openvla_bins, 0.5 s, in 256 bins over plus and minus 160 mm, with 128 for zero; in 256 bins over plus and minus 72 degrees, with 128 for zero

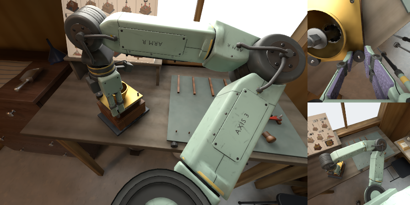R -132 13 457, 0 66 75, 64 57 -51, 24. Base. Camera 486, 0 -66 -75

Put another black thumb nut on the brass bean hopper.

128 128 128 128 150 152 73 128 128 128
